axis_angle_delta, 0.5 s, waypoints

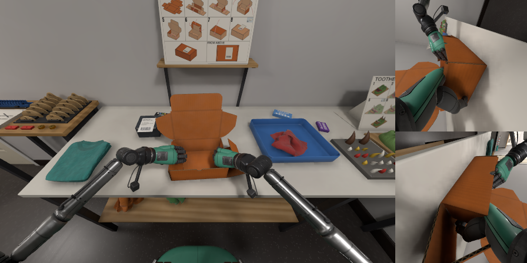R 491 -113 21, 75 -11 -65, 6 99 -10, 0, tips 14 37 123, 21 49 125, 5 50 123, -13 49 122, -27 49 109. L 480 108 27, 61 -9 -79, 6 100 -7, 47, tips 16 -31 122, 22 -96 126, 4 -89 125, -12 -87 122, -27 -88 109. Base. Head 0 38. Camera 121 0 536, 73 0 -68, 0 -100 0

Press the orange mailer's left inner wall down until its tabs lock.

right position: 0.4 -0.2 -1.6; rotation: -0.19 0.98 0.09 1.6; thumb: 0.5 3.1 -1.6; index: -0.2 -1.7 -0.9; middle: 0.0 -0.5 -0.3; ring: 0.2 -0.6 -0.3; little: 0.0 0.0 0.0
left position: 0.2 0.1 -0.9; rotation: -0.22 -0.81 -0.54 1.2; gripper: 3.1; thumb: 0.2 -0.8 -0.2; index: 0.0 0.4 0.0; middle: 0.0 0.3 0.0; ring: 0.0 0.0 0.0; little: 0.0 0.0 0.0
base: 0.0 0.0 0.0
head: 0.0 -0.1
